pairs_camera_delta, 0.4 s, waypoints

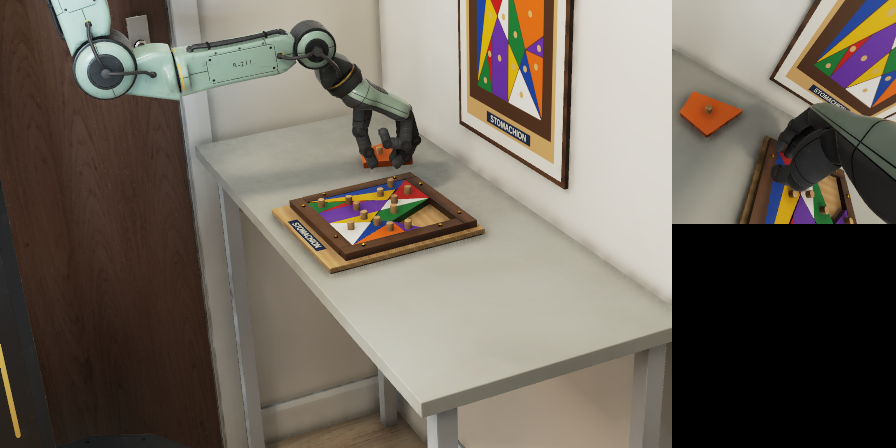R 87 -119 2009, 5 89 45, 98 -14 17, 22, tips 19 35 149, 31 77 150, 8 77 150, -14 49 80. Base. Camera 834, -6 -90 -43

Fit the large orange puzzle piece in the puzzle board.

position x=-7 y=-26 z=+54 rotation rx=+0.9 ry=+21.6 rz=+10.3 grip=-1 thumb thumb_x=+0 thumb_y=+0 thumb_z=+0 index index_x=+0 index_y=+0 index_z=+0 middle middle_x=+0 middle_y=+1 middle_z=+0 ring ring_x=+0 ring_y=+0 ring_z=+0 | base forward=+0 left=+0 turn_left=+0.0
